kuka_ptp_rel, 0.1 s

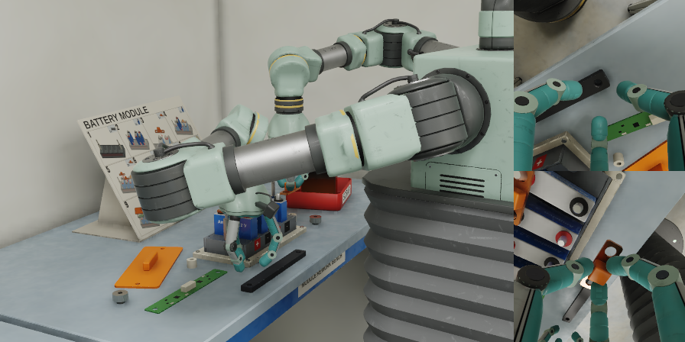R joints 101 24 -101 100 -112 98 36, 490 -81 1000, 0 0 -100, -99 -14 0, 17, tips 0 -15 146, 15 8 146, -15 8 146. L joints 72 41 -78 122 -142 120 136, 407 166 920, -1 0 -100, -14 99 0, 40, tips 0 28 146, 24 -14 146, -24 -14 146. Torso joints 392. Base. Camera -409 1163 1392, 60 -76 -23, -79 -62 -2

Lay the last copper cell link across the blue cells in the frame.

R: PTP_REL {A1 -0.40, A2 -1.53, A3 -0.19, A4 -2.90, A5 0.14, A6 -0.10, A7 -1.33}
R: GRIP(2.2)
L: GRIP(39.7)
